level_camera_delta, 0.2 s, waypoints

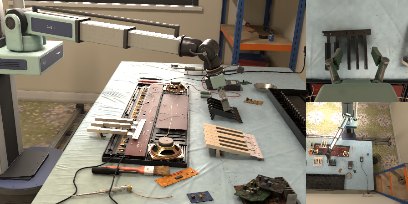R 296 492 1330, 36 93 -2, -7 0 -100, 79. Base. Camera 1228, 1 34 94, 100 -2 0

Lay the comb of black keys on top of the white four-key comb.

R495514500500500500500
